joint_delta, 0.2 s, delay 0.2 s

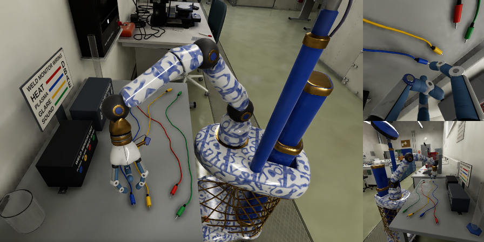R joints -34 33 22 82 12 63 -82, 354 460 60, -25 30 -92, -58 72 39, 34, tips 0 29 102, 20 11 147, -20 11 147. Torso joints 499. Base. Camera 131 776 650, 19 -74 -65, -95 -30 7

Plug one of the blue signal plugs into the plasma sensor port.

R502506501508502485494499i500500500m500500500 B500500500
